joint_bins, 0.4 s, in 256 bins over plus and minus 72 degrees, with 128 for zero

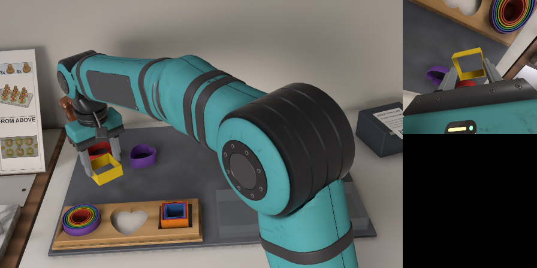R joints -29 15 92 0 73 1, 706 354 82, 0 0 -100, -46 89 0, 59. Camera -168 233 734, 82 -10 -57, -16 -99 -6

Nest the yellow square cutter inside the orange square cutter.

133 111 149 128 124 71 114
